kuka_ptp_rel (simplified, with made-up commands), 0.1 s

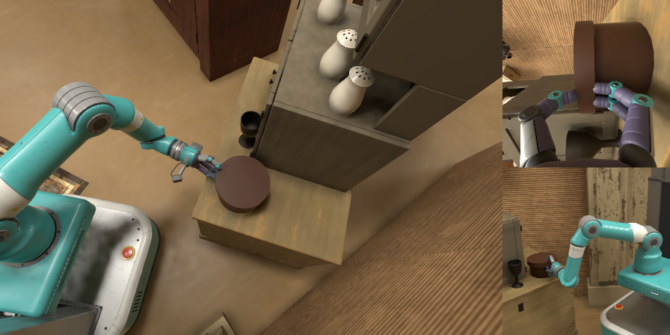R joints 33 65 99 -137 100 -45, 324 -427 79, -27 -96 -4, 2 4 -100, 16, tips 0 -16 108, 10 14 109, -10 14 108. Torso joints 177. Camera 35 -471 823, 40 -5 -92, 16 -98 12

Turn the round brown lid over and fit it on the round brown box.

PTP_REL {A1 0.00, A2 0.40, A3 -0.25, A4 -0.04, A5 0.06, A6 0.12}
GRIP(2.3)
SET_thumb({thumb_x 0.0, thumb_y -6.0, thumb_z 3.5})
SET_index({index_x 0.0, index_y 4.5, index_z 2.0})
SET_middle({middle_x 0.0, middle_y 5.0, middle_z 2.1})
